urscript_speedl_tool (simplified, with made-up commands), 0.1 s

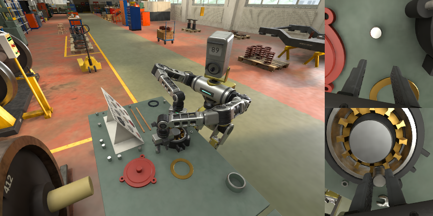R 101 672 775, 0 100 0, -96 0 30, 21. L 6 696 572, 0 100 0, 91 0 42, 40. Base. Camera 774, 0 58 82, 100 0 0

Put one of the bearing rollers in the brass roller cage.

right: speedl(in_tool([0.000, 0.000, 0.025, 0.00, 0.00, 0.00]), a=5)
right: rq_move(214)
left: speedl(in_tool([0.000, 0.000, 0.000, 0.00, 0.00, 0.00]), a=5)
left: rq_move(163)
set_base([0.000, 0.000, 0.00])
